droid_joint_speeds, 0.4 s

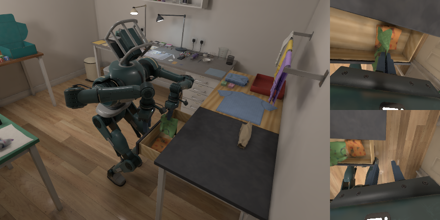R joints 143 60 -126 108 -63 94 26, 400 -304 977, 1 0 -100, 25 -97 0, 36. L joints 75 24 -72 113 83 -92 86, 370 -1 833, 0 -24 -97, -1 -97 24, 3. Torso joints 248. Base. Camera 813 -915 1592, -38 73 -57, 86 50 6

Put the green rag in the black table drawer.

[0.00, 0.00, 0.00, 0.00, 0.00, 0.00, 0.00, 0.68, -0.03, 0.00, -0.03, 0.01, -0.04, 0.03, 0.01, 1.00, 0.000, 0.000, 0.000, 0.000]
